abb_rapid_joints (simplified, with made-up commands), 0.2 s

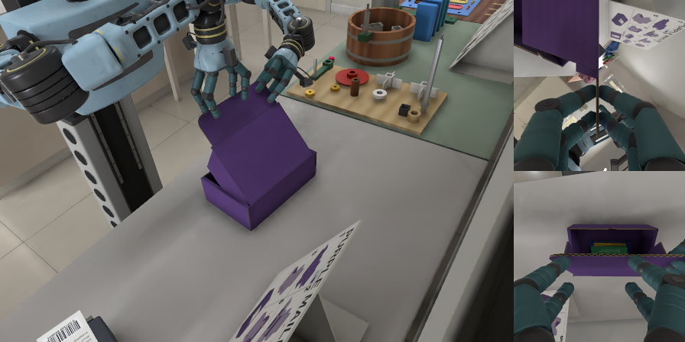R joints 103 13 -82 93 99 -100 -2, 424 18 1052, 6 -2 -100, 12 99 -1, 66, tips 18 -41 131, 19 41 131, -19 41 131, -19 -41 131. L joints 63 77 -75 112 -22 46 -43, 443 133 1011, 12 -96 -25, 72 -9 69, 0, tips 18 4 130, 19 -9 130, -19 -9 130, -19 5 130. Torso joints 662. Base. Camera 917 -491 1486, -47 57 -67, 81 58 -8
T_ROB_R: MoveAbsJ [102.9,13.1,-82.2,92.5,99.2,-100.3,-2.1], v10, fine, tool0;
T_ROB_R: g_MoveTo 65.7;
T_ROB_R: Set_thumb [18.2,-41.0,131.2];
T_ROB_R: Set_index [18.6,40.9,131.3];
T_ROB_R: Set_middle [-18.6,40.7,130.8];
T_ROB_R: Set_ring [-18.6,-40.7,131.3];
T_ROB_L: MoveAbsJ [62.9,76.5,-75.0,112.4,-22.2,46.4,-43.4], v10, fine, tool0;
T_ROB_L: g_MoveTo 0.0;
T_ROB_L: Set_thumb [18.5,4.2,130.0];
T_ROB_L: Set_index [18.6,-8.9,130.4];
T_ROB_L: Set_middle [-18.6,-8.7,130.3];
T_ROB_L: Set_ring [-18.6,4.6,129.9];
Set_torso [661.9];
Set_base [0.0,0.0,0.0];

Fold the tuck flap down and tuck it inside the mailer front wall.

T_ROB_R: MoveAbsJ [102.3,10.0,-82.8,90.1,97.9,-99.1,-1.6], v100, fine, tool0;
T_ROB_R: g_MoveTo 65.6;
T_ROB_R: Set_index [18.6,40.5,131.2];
T_ROB_R: Set_middle [-18.6,41.8,130.7];
T_ROB_L: MoveAbsJ [62.9,76.5,-75.1,112.4,-22.2,46.4,-43.3], v10, fine, tool0;
T_ROB_L: g_MoveTo 0.3;
T_ROB_L: Set_thumb [18.5,-9.9,122.1];
T_ROB_L: Set_index [18.6,14.2,117.3];
T_ROB_L: Set_middle [-18.6,13.8,117.3];
T_ROB_L: Set_ring [-18.6,-15.4,117.9];
Set_base [0.0,0.1,0.0];
